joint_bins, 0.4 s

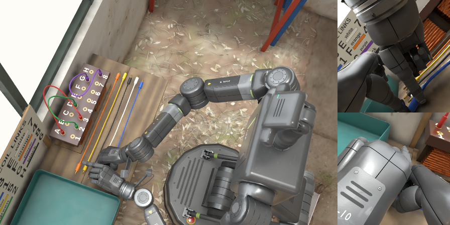R joints 57 -5 -73 73 17 -67 85, 516 189 21, 1 37 -93, 100 -4 0, 0, tips 15 36 124, 16 56 126, 7 43 71, -10 41 63, -21 39 57. L joints 21 46 -44 108 -40 -35 73, 552 216 55, 74 4 -67, -65 28 -70, 70, tips 14 11 123, 15 -104 124, 7 -44 75, -10 -40 66, -21 -39 60. Torso joints 256. Base. Camera 341 439 1509, 1 -35 -94, -94 -32 10

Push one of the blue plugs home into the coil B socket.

128 128 128 128 128 128 128 0 128 129 127 128 127 128 128 128 124 128 128 125 128 128 127 128 128 128 128 128 128 128 199 128 128 128 128 128 128 128 128 128 128 128 128 128 128 128 128 128 128 128
